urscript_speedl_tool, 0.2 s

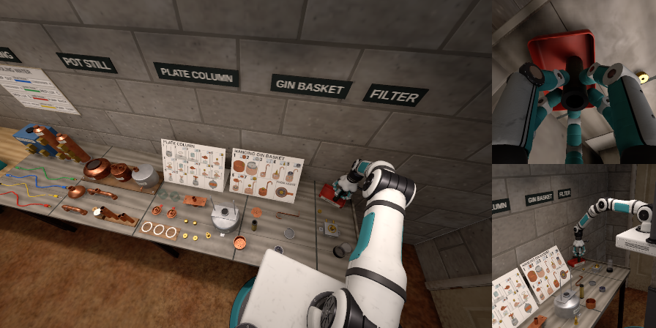R 566 953 531, 0 100 0, -99 0 12, 29, tips 0 -23 146, 23 -7 146, 14 18 147, -13 18 146, -20 -7 147. Base. Camera 1812, 0 79 62, 100 0 0

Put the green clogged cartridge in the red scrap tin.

speedl(in_tool([0.024, 0.045, -0.155, 0.00, 0.00, 0.00]), a=5)
rq_move(184)
set_thumb([0.000, -0.042, 0.003])
set_index([0.041, -0.015, 0.002])
set_middle([0.032, 0.040, 0.002])
set_ring([-0.021, 0.033, 0.002])
set_little([-0.050, -0.015, 0.002])
set_base([0.000, 0.000, 0.00])
